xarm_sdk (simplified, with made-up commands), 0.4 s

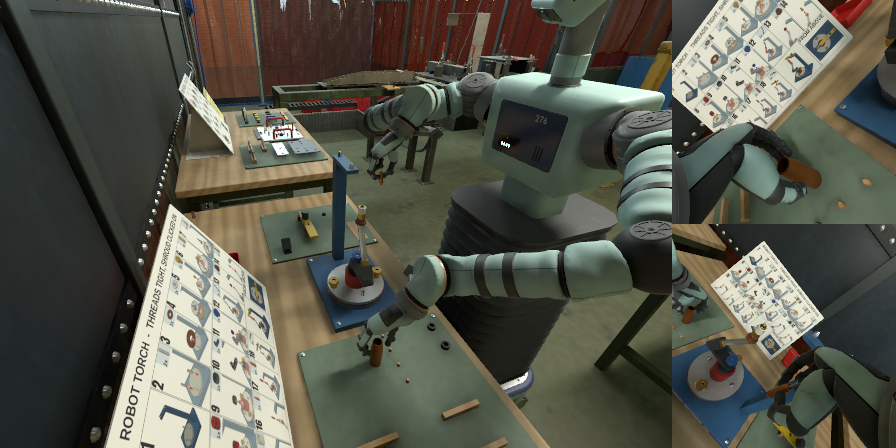R 437 -77 291, 1 -2 -100, 100 8 0, 0, tips 15 29 90, 17 46 92, 5 38 53. L 560 217 59, 0 0 -100, -100 -2 0, 35, tips 13 -16 105, 20 -63 105, 5 -63 105. Base. Camera 781 569 624, -28 -79 -55, -95 32 1
right.set_servo_cartesian([437.4, -76.9, 291.0, 179.8, 1.3, 94.4])
right.set_gripper_position(4)
right.move_thumb(14.8, 29.0, 90.3)
right.move_index(17.4, 46.2, 92.0)
right.move_middle(5.4, 37.7, 52.6)
left.set_servo_cartesian([559.7, 216.9, 59.0, -180.0, 0.1, -89.0])
left.set_gripper_position(366)
left.move_thumb(12.8, -15.6, 104.7)
left.move_index(19.8, -62.9, 105.1)
left.move_middle(5.4, -62.8, 105.0)
base.move(0.0, 0.0, 0.0)

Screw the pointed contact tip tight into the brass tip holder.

right.set_servo_cartesian([495.9, -6.8, 308.0, 179.6, 0.8, 95.8])
right.set_gripper_position(1)
right.move_thumb(17.2, 40.0, 84.4)
right.move_index(17.6, 36.9, 85.9)
right.move_middle(5.4, 37.3, 52.9)
left.set_servo_cartesian([559.5, 217.2, 58.9, -180.0, 0.0, -89.0])
left.set_gripper_position(367)
left.move_thumb(12.9, -15.1, 104.9)
left.move_index(19.8, -63.1, 105.0)
left.move_middle(5.3, -63.0, 105.1)
base.move(0.0, 0.1, 0.0)
